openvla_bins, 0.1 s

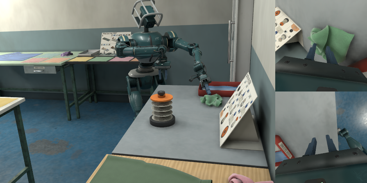R 188 -102 2153, 6 95 32, -96 -2 27, 33. L 482 15 1974, 25 87 -42, 22 37 90, 32. Base. Camera 712, -6 -95 -31

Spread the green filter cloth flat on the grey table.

128 128 128 128 128 128 76 128 130 128 128 128 128 70 128 128 128
